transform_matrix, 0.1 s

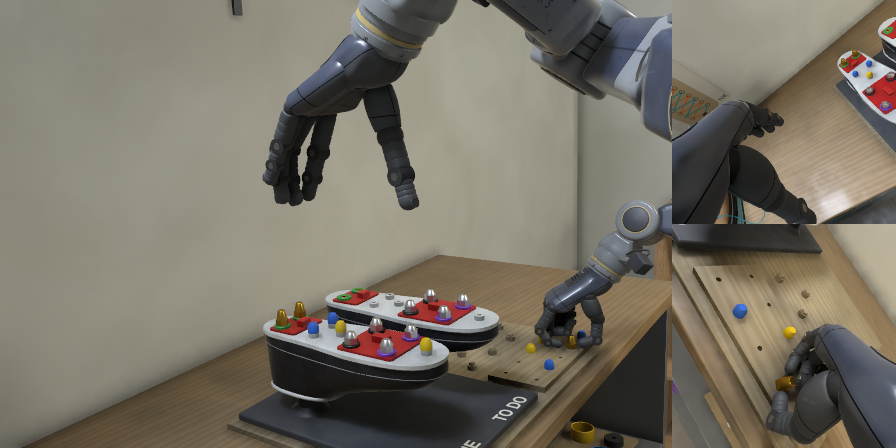R 433 -331 15, 0 0 -100, 85 53 0, 13, tips 17 27 107, 17 67 108, 6 43 74, -10 40 66, -21 39 59. L 392 266 381, 0 0 -100, -100 0 0, 96, tips 15 12 123, 21 -106 124, 4 -106 125, -13 -107 122, -28 -104 102. Base. Camera 2 747 482, 64 -74 -20, -77 -64 -6
right matrix: -0.526 0.851 -0.002 0.433 0.851 0.526 -0.004 -0.331 -0.002 -0.004 -1.000 0.015; gripper: 0.013; thumb: 0.017 0.027 0.107; index: 0.017 0.067 0.108; middle: 0.006 0.043 0.074; ring: -0.010 0.040 0.066; little: -0.021 0.039 0.059
left matrix: 0.000 -1.000 -0.002 0.392 -1.000 0.000 0.002 0.266 -0.002 0.002 -1.000 0.381; gripper: 0.096; thumb: 0.015 0.012 0.123; index: 0.021 -0.106 0.124; middle: 0.004 -0.106 0.125; ring: -0.013 -0.107 0.122; little: -0.028 -0.104 0.102
base: 0.000 0.000 0.000

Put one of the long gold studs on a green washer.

right matrix: -0.526 0.851 -0.004 0.433 0.851 0.526 -0.005 -0.332 -0.002 -0.006 -1.000 0.014; gripper: 0.009; thumb: 0.018 0.031 0.107; index: 0.018 0.063 0.108; middle: 0.006 0.044 0.074
left matrix: 0.000 -1.000 -0.002 0.393 -1.000 0.000 0.002 0.265 -0.002 0.002 -1.000 0.380
